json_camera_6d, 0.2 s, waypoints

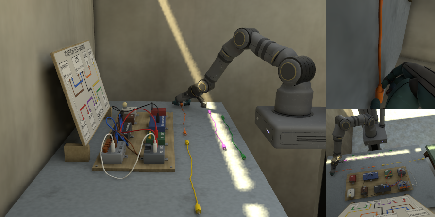R 94 -19 1898, -1 43 90, -100 0 -1, 12, tips 14 22 91, 14 57 92, 5 36 62. Base. Camera 470, 1 -97 -26
{"arm": {"position": [0.094, -0.019, 1.898], "rotation": [0.003, 0.903, -0.430, -1.000, -0.003, -0.013], "gripper": 0.012, "thumb": [0.014, 0.022, 0.091], "index": [0.014, 0.057, 0.092], "middle": [0.005, 0.036, 0.062]}, "base": [0.000, 0.000, 0.000]}

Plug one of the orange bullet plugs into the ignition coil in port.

{"arm": {"position": [0.094, -0.019, 1.899], "rotation": [0.003, 0.902, -0.431, -1.000, -0.003, -0.013], "gripper": 0.007, "thumb": [0.015, 0.026, 0.091], "index": [0.015, 0.052, 0.092], "middle": [0.005, 0.036, 0.062]}, "base": [0.000, 0.000, 0.000]}
